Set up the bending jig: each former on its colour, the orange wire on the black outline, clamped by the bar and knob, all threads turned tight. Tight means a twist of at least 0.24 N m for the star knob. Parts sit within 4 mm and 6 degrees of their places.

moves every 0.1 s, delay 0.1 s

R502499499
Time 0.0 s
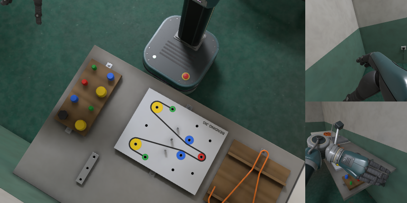C580 R398717359453556431413486547096t515488623i521606624m504606625r487607622l472604602e421723453

Rm500498500
Ri498500500m500481499r500489501l500498501
Ri496500500m500456485r500458494l502476507
Ri495500500m502445462r502437467l506446496
Rm502460457r503451448l507440468
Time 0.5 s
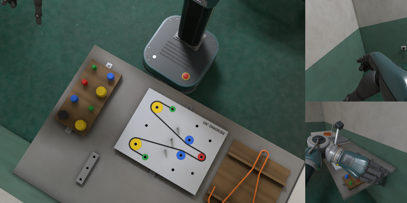C580 R398717359454556431413486547079t515488623i517606624m504560608r488561613l474575609e421723453

Ri498500500m502484470l505463455
Rm501496487l501490465
Rm500499494l500500486
Rm500500496r500500495l500501494
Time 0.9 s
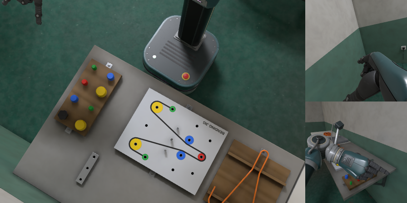C580 R398717359454556431413486547071t515488623i515605624m506543577r490540571l478538563e421723453

R502496499m500500497e501495502
R502489499e501487503
R502480499e501478503
R502474500e501472503
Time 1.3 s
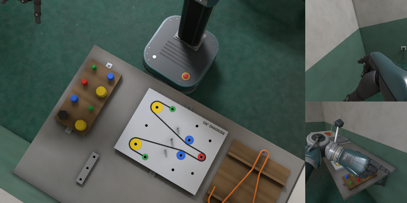C580 R398713359454556431413486547071t515488623i515606624m506543574r490540566l479539560e421720453

R502473499e500473502
R502477499e501474503
R502484499e501480503
Re501489504
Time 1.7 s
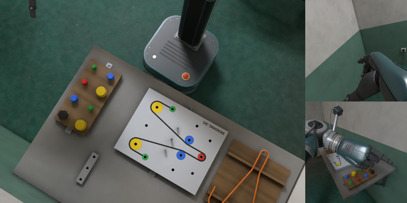C580 R398704359453556431413486547071t515488623i515606624m506543574r490540566l479539560e421710453

hold
hold
hold
R502498499
hold
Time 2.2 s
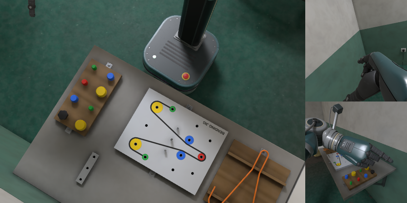C580 R398704359454556431413486547071t515488623i515606624m506543574r490540566l479539560e421710453

B500504501
B500514502
B501528503
B501541505
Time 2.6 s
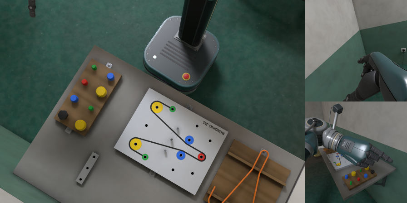C580 R400704357454556431413486547071t515488623i515606624m506543574r490540566l479539560e425711450

B502552507
B501561508
B502566509
B501569509
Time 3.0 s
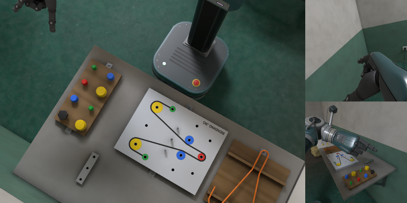C580 R419704342455556430412486545071t515488623i515606624m506543574r490540566l479539560e443711434

B501568509
B501565508
B502559508
B502551507
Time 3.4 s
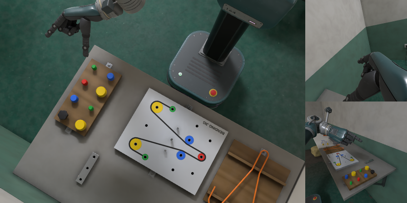C580 R444704323457556429411486543071t515488623i515606624m506543574r490540566l479539560e464710417

B501540505
B500528503
B500514502
hold
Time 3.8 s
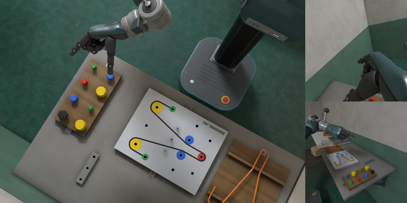C580 R458704313458556429410486542071t515488623i515606624m506543574r490540566l479539560e475710410

hold
hold
hold
hold
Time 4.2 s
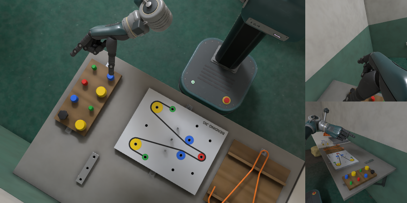C580 R456704314458556429410486542071t515488623i515606624m506543574r490540566l479539560e474710409

hold
hold
hold
R501500500
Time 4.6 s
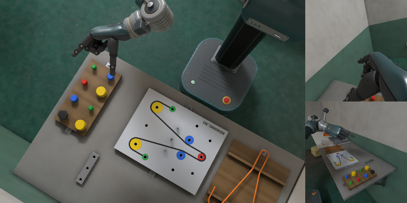C580 R457704313458556429410486542071t515488623i515606624m506543574r490540566l479539560e475710409

R498504499501498499500t500506501i500495501
R495509499502496498500t500511501i500489501e509446526
R490517497503494497500t500512501i500488501e516414532
R485524498504492495500t500513500i500488500e520420526
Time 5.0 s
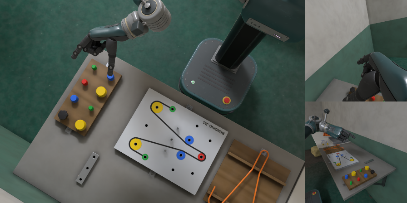C580 R455707313461558428409487539058t515496624i515597625m506543574r490540566l479539560e478693417

R480534500505490493500t500512500i500487500e520444519
R475541504506488492500t500513500i500487500e518463515
R477545511506488493500t500513500i500487500e516470512
R483546518505489493500t500511500i500488500e515475511
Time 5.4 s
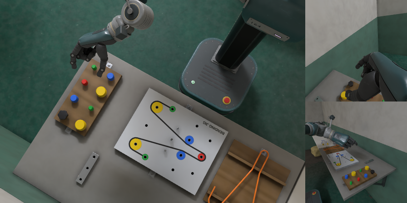C580 R447722313477566428403493524035t515512624i515580625m506543574r490540566l479539560e484676423

R491545525504492495500t500509500i500490500
R496545531503495497500t500508500i500496500
R500543535502497498500t500502500i500497500
R503541537t500503500e510505516
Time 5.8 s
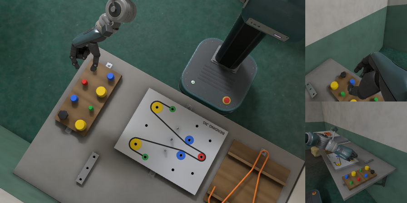C580 R443740323489570430401498514018t515523624i516570625m506543574r490540566l479539560e489672427

R505538537502499499500t500504499i500494499m500500499r500500499e510513519
R506536535t501515496i501485496m500500497r500500497l500500498e510517520
R506532531501499499500t500503499i500497499m500501500r500501500l501500500e510516518
R505529527501499499500t499496501i499505501m500500501r500500501e510516516
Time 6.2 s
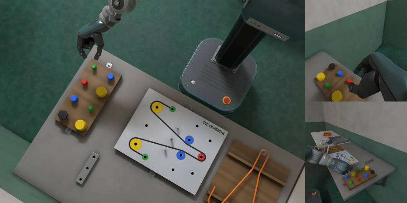C580 R445755336491571430401499512004t516532622i516560623m506543572r490540565l478539559e493677434

R504523522t499493502m500500502l500500501e509515514
R503518517501499499500e508513512
R503511510e505510507
R502505505
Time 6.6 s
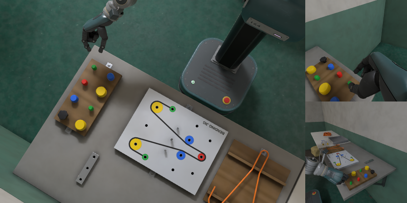C580 R446764344493571430401500510014t515526624i515567625m506543574r490540566l479539560e496683439

hold
hold
hold
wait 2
R501499499
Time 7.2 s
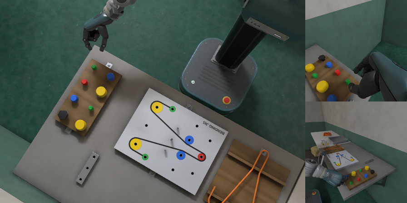C580 R446765345493572431401500510015t515526624i515567625m506544574r490540566l479539560e496683439

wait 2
R501501499
R499507496
R497515492e491519495
R495521488
R494524486501501501500
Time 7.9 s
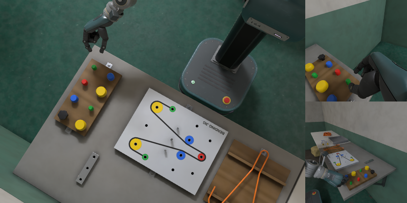C580 R445769343493572430401500510015t515526624i515567625m506544574r490540566l479539560e493688437

R494526486
R494526486
R495523488
R497519490
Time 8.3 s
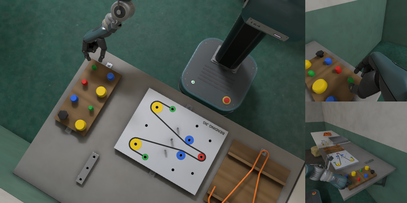C580 R442779337492572431401499511015t515526624i515567625m506544574r490540566l479539560e486695430

R499514492
R500510493
hold
R501501499
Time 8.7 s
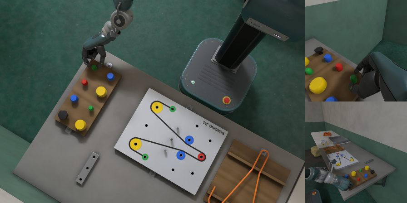C580 R441785334492572431401499511015t515526624i515567625m506544574r490540566l479539560e482697426

hold
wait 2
Rt501503500i500499500
R501500500t500505500i500497500
hold
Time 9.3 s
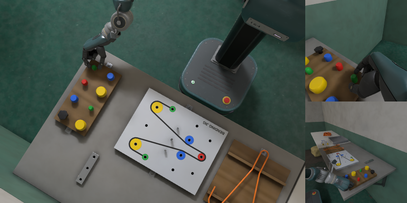C580 R441785334492572431401499511010t515529624i515566625m506543574r490540566l479539560e482697426

Rt500504500i500497500
Rt500504500i500497500
Ri500497500
Rt500504500i500496500
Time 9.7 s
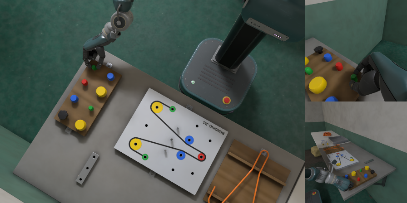C580 R441785334492572431401499511005t515533624i515563625m506543574r490540566l479539560e482697425

Rt500501500i500499500
Rt501505498i501495498m500500498r500500498l500500499
Rt501508497i501493497m500500497r500500497l501500497
Ri501493498m500500497r500500497
Ri501493498m500500497r500500497l501501497
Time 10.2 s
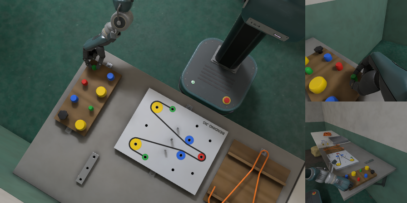C580 R441785334492572431401499511004t515534624i515562625m506544572r490540563l479539557e482697425

Rm500500497r500500497
Rm500500497r500500497l500500498
Rm500500497r500500497l500500498
hold
R501498500m500500497r500501497l500501498
R501491500
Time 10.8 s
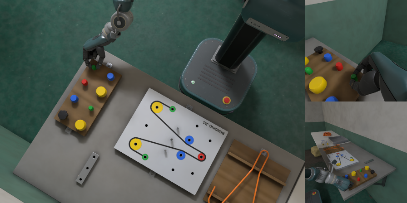C580 R441785334492572431401499511004t515534624i516562625m507544567r491540558l479540553e482697425

R502483500m500500497l500501498
R505473498r499501499
R511468494500498499500
R523474486500491499500m500501499r499501499l500501499
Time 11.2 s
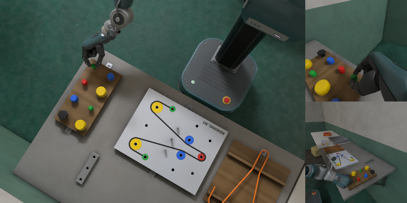C580 R443776333493572431401500510004t515534624i516562625m507544564r490541557l478541552e485694430

R536485480499485500500
R543494475499481500500
R543497475500480500500r500502500
R543497474500480500500
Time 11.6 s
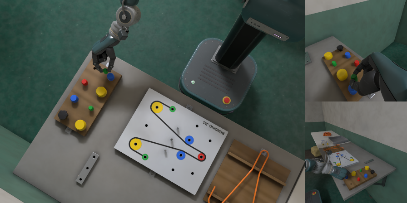C580 R459772324509572431401500487004t515534624i516562625m507545563r490542556l478542551e486693430

R544497474500481500500
R544497474500481499500
R544498475500481499500
R543499474499481500500
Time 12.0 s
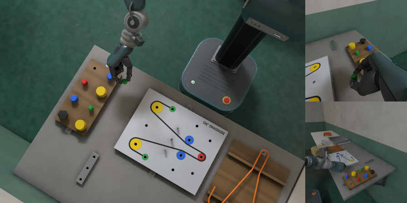C580 R477771314527572436408500461004t515534624i516562625m507545563r490543556l478542551e483695426

R544501474499481500500
R544501474500481500500
R544502474500481500500
R543502474500481500500
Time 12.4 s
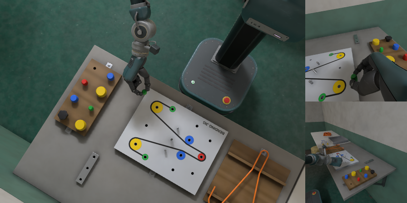C580 R495772304543572446421500438004t515534624i516562625m507545563r490543556l478542551e478701418

R543502474499481499500
R541502475499482499500e488514471
R538503477499484500500
R530508483500488500500
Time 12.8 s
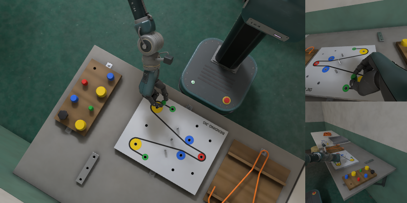C580 R513773294556572459441500419004t515534624i516562625m507545563r490543556l478542551e473707406

R522515489501493500500
R511516496500497500500
R505514499
R501508501500500500500
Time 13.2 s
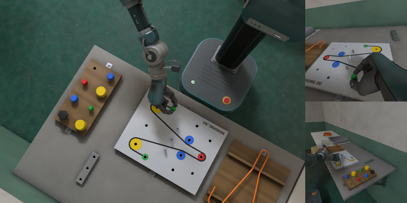C580 R517779292558572462445500417004t515534624i516562625m507545563r490543556l478542551e472712401

R501503501
hold
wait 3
R501500502500500501500
R501501503
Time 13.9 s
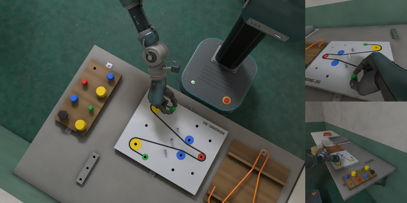C580 R517780292558572462445500417004t515534624i516562625m507545563r490543556l478542551e472712401

R501501504499500502500
R502502504
R502503503
R501505502
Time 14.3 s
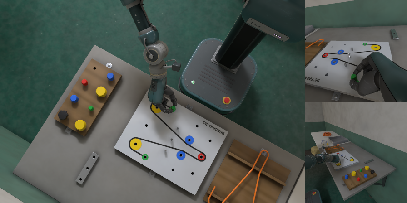C580 R517780294557573461445499417004t515534624i516562625m507545563r490543556l478542551e472712402

R501506500
R501506500
R501505500
R501505501
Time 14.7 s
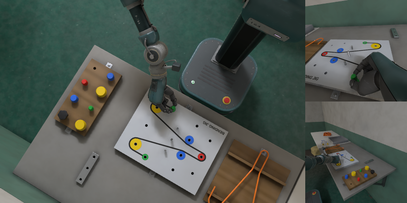C580 R517783294557572461445499417004t515534624i516562625m507545563r490543556l478542551e473714401

R501506501
R501506501
R501504500
R502501500
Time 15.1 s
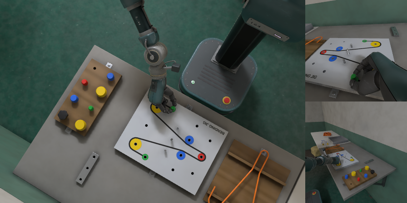C580 R517785294557572461445498417004t515534624i516562625m507545563r490543556l478542551e473715401

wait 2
Rt500504499i501495499
Rt500501500i500499500
Rt500499500i500501500
Rt500498500i500501500
Rt500498500i500502500
Rt500497500i500502500
Rt500493500i500505500m500499503r500498502l500499502
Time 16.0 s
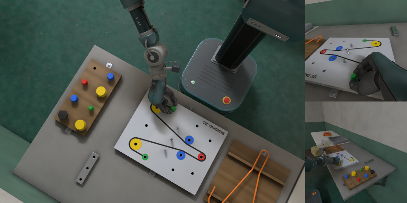C580 R517786294557572461445499417009t515531624i516565625m507545563r490543556l478542551e473715401

Rt500493500m500499507r500499503l500499503
Rm500498507r500498506l501498506
Rm500500506r500500504l500499504
Rm499500504r500500504l500500503
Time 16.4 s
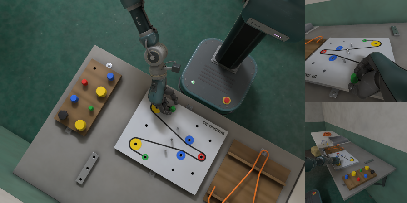C580 R517786294557572461445499417016t515524624i516569625m507543571r490541562l478540556e473715401

Rt500499500m499501503r500500502l500500502
R500496501i499501500m500500502r500500502
R497489502r500500502
R492480505m500500501l501500501
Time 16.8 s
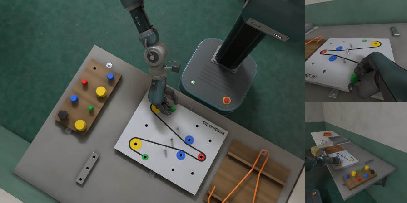C580 R516784294557572461445499417018t515524624i515570625m506543574r490542564l478540558e473714402

R484474509501502500500r500499501
R476474512501506500500
R470482515500512500500r500499501l500499501
R466490517500516500500
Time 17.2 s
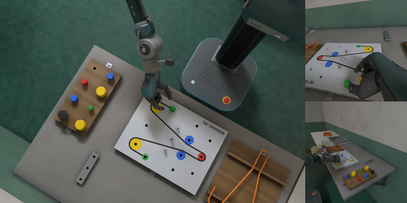C580 R507775298554573457438499421018t515524624i515571625m506543574r490541566l479540559e474706410

R464496519500519500500
R463496518500519500500
R463497517499519500500
R463496516499520500500
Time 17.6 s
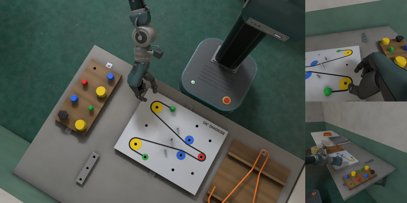C580 R491773305541572444420499440018t515524624i515571625m506543574r490540566l478539560e478700418

R464497517500520500500
R464497517500519500500
R463498517500519500500e506496510
R463499517500520501500e505498509
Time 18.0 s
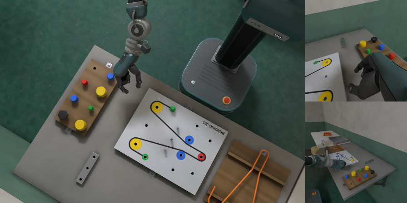C580 R475772311525572435407500464018t515524624i515571625m506543574r490540566l478539560e481697423

R463499516499520501500e503499506
R462499517499520501500e502499504
R462500516500519500500
R462501516500519500500
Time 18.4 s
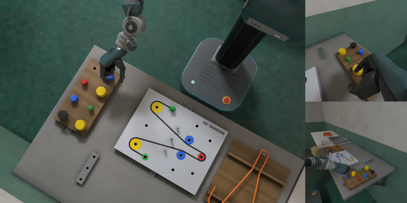C580 R459773317506571430400499491018t515524624i515571625m506543574r490540566l478539560e482697424

R462500516500519501500
R463500515499519501500
R467500514499518500500
R471500512500516500500
